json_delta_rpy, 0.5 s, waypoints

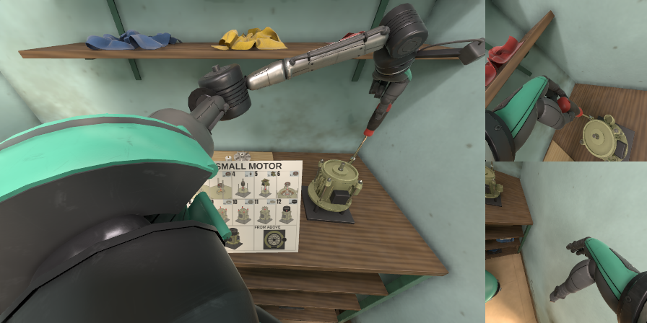R 258 -376 480, 0 0 -100, 99 14 0, 96, tips 15 -12 123, 21 106 124, 4 106 125, -13 107 122, -28 104 102. L 613 243 392, 13 2 -99, -98 -17 -13, 14, tips 14 -26 124, 15 -66 125, 7 -45 63, -10 -43 56, -22 -42 51. Base. Head 57 39. Camera 49 72 588, 42 65 -63, 84 -55 0

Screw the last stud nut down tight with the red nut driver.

{"right": {"position": {"x": 1.1, "y": -0.7, "z": 0.9}}, "left": {"position": {"x": 1.0, "y": -0.5, "z": 1.6}, "rotation": {"roll": -9.9, "pitch": -4.3, "yaw": 63.6}, "grip": 0.00, "thumb": {"thumb_x": 5.0, "thumb_y": -37.7, "thumb_z": -15.9}, "index": {"index_x": 7.4, "index_y": 37.1, "index_z": -17.8}, "middle": {"middle_x": 0.0, "middle_y": -0.4, "middle_z": 0.4}, "ring": {"ring_x": -0.5, "ring_y": 0.1, "ring_z": 0.5}, "little": {"little_x": 0.6, "little_y": 0.6, "little_z": 0.6}}, "base": {"forward": 0.5, "left": -0.4, "turn_left": 0.0}, "head": {"pan": -0.1, "tilt": 0.0}}
